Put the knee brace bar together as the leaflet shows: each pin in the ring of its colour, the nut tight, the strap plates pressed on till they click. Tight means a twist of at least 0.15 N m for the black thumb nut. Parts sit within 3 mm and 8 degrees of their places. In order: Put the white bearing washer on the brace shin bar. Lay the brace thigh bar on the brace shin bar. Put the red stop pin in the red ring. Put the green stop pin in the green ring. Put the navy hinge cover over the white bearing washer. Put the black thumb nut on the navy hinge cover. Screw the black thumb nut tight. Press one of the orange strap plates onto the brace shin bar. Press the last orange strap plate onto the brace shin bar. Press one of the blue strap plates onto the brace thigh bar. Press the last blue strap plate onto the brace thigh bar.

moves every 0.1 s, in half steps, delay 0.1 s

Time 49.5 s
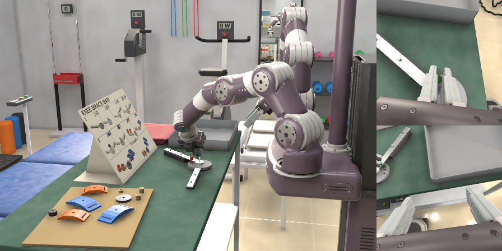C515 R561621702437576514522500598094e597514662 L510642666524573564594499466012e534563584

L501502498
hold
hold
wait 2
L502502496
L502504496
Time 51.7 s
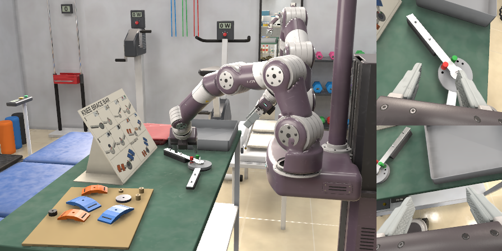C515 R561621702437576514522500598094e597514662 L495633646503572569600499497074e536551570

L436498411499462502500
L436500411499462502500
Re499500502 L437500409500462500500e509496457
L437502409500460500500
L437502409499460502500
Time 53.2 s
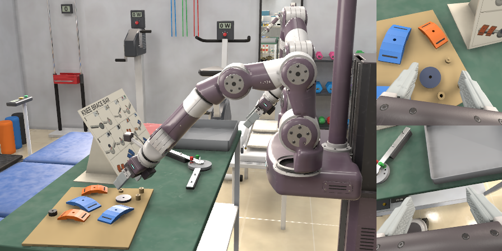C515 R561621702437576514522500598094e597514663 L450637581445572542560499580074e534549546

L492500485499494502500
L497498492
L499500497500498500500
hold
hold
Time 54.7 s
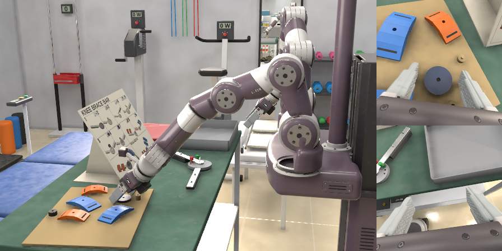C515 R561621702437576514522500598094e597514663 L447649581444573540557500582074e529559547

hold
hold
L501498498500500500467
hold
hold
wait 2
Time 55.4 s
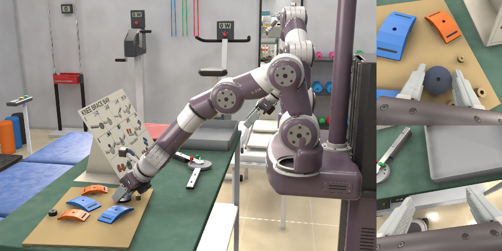C515 R561621702437576514522500598094e597514663 L447649581444573539557500582049e529559547

hold
L501492498
L501480498
L503466499
L503452499
L501452498
L501464498
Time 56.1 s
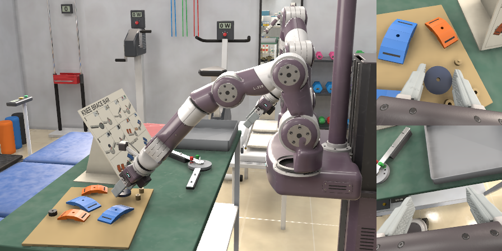C515 R561621702437576514522500598094e597514663 L447642581444573539557500582049e530554547

L501478498
L501488498
hold
hold
hold
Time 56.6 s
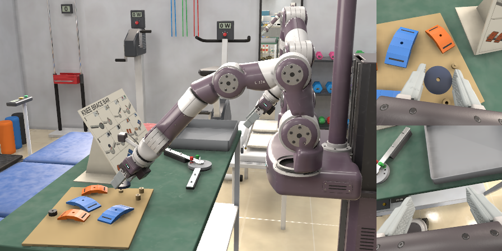C515 R561621702437576514522500598094e597514663 L447637581444573539557500582049e530549547

L512496511502502501500
L525494526502506501500
L543490547500512500500
L562488563500518500500
L573490576500522500500
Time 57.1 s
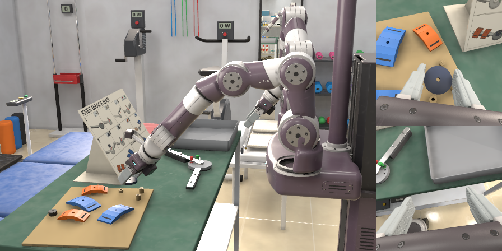C515 R561621702437577514522500598094e597514663 L453635589446573543562500578049e533548548

L576490580500522500500e531484523
Re501498503 L578494581501522498500e526482525
Re501500498 L577496582503524499500e523484525
Re499506484 L578498583503524499500e520488526
L579498582501522498500e521488529
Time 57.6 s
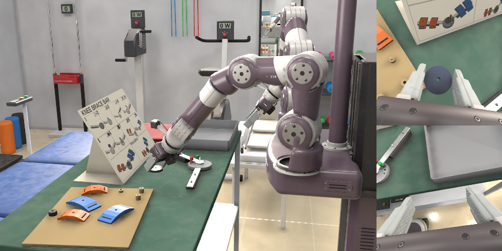C515 R561621702437576514522500598094e597514664 L473634610456572553577500564049e542544554

L579498582500522500500e518490530
L578498583502524501500
L579504582503524499500
L578504581503524499500
L577504578501522498500
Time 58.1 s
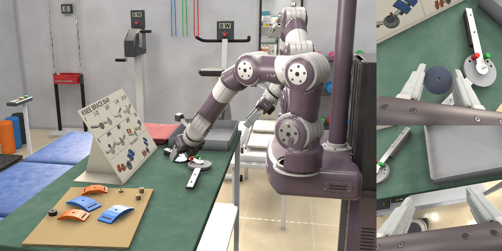C515 R561621702437576514522500598094e597514663 L494634633467572561588500547049e548543562

L574506574500522500500
L562506563502518501500
L549506548503514499500
L534504531503510499500
L521502520500506500500
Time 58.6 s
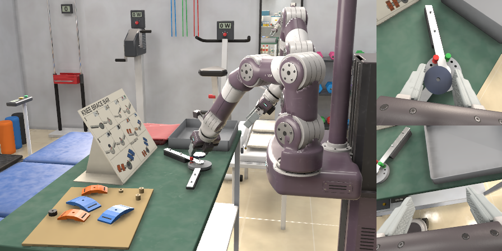C515 R561621702437576514522500598094e597514662 L510636650477572566594500533049e552546570

L512500511500504500500
hold
hold
hold
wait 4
L495502509
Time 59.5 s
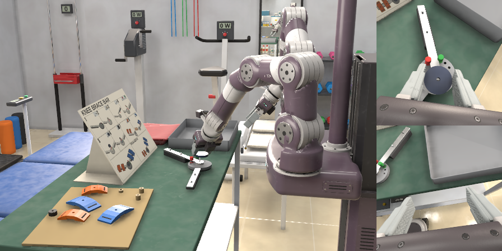C515 R561621702437576514522500598094e597514663 L512637652479572566595500531049e552547572

L490504520498500499500
L492510520
L494512517499500497500
L495510509
L499508502
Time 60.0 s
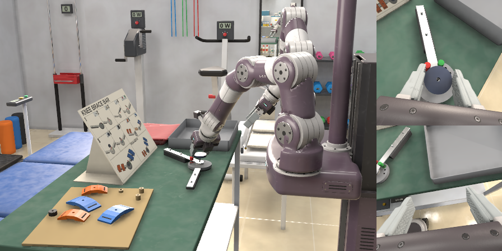C515 R561621702437576514522500598094e597514662 L511639656480573565595500530049e549548577

L502506496
L502508496
hold
L499502497
hold
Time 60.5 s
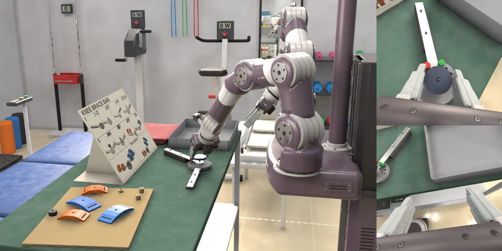C515 R561621702437576514522500598094e597514662 L510641657480573565595499530049e549550577

L501500498
hold
hold
L501504498
L501512498
L501512498
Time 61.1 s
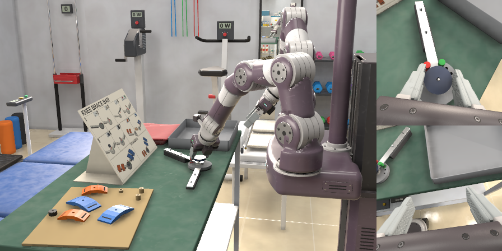C515 R561621702437576514522500598094e597514662 L510642657480573565595499530049e549551577

L499508497
hold
L501500498502500501514
L501498498500500500510
L501498498500500500500
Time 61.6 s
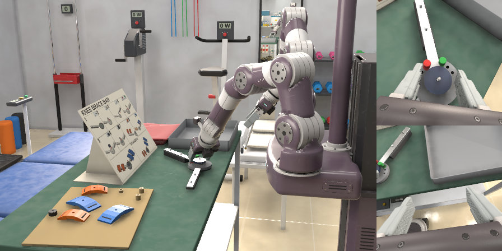C515 R561621702437576514522500598094e597514662 L510644657480573566595499530063e549553577

hold
L501496498
L501486498
L498472495
L489458487500498500500
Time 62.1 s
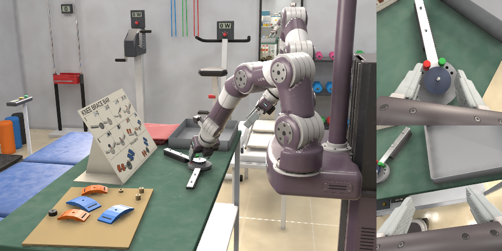C515 R561621702437576514522500598094e597514662 L510642657480573566595499530059e549552577

L476452476500494500500
L453464456500490500500
L431482437500484500500
L420492427500482500500
L417494426500482500490
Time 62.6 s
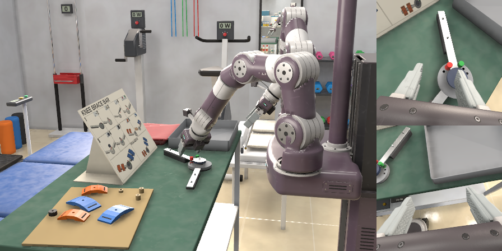C515 R561621702437576514522500598094e597514663 L499634646474573564592499539059e546544572

L418494424499482502500
L420494425499482502500
L420494425499480502500
L420498425500480500500
L420500425500482500500
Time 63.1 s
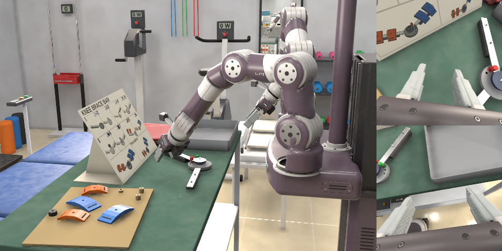C515 R561621702437576514522500598094e597514663 L477633626463572558584499554049e539542564

L420498425499482502500
L420496425499480502500
L420498425499480502500
L420500425499480502500
L418498424499482502500
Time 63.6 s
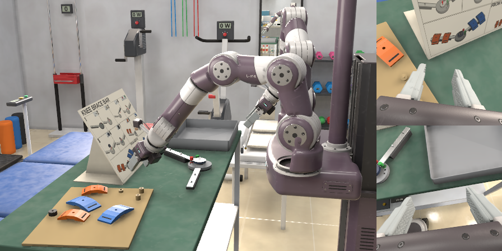C515 R561621702437576514522500598094e597514663 L455633607454573551574499567049e529543558

L421498423502482501500
L421500423502480501500
L420500425499480502500
L420500425499480502500
L422500424499482502500
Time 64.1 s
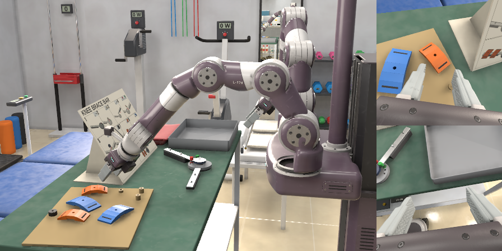C515 R561621702437576514522500598094e597514663 L434633587446573543562499578049e517545551

L422502424499482502500
L421504426501480503500
L421504426501480503500
L423504426501482503500
L428504431499482502500
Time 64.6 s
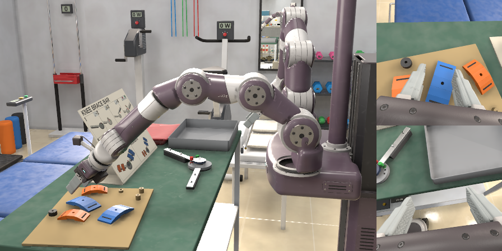C515 R561621702437576514522500598094e597514663 L412635567440572533548499588049e505552544

L440502442499486502500
L455500456501488503500
L470500471501492503500
L482500482499494502500
L489498490
